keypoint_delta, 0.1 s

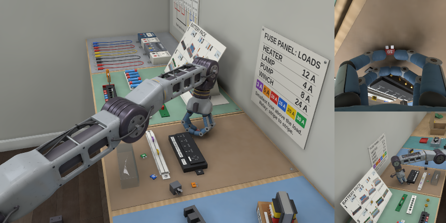R 106 677 952, -9 98 -18, 88 0 -47, 13, tips 18 -14 130, 18 15 131, -18 6 130, -18 -7 130. Base. Camera 681, 0 52 85, 100 1 0

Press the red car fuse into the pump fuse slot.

R500502500504499498496499502i500500500 B500500500
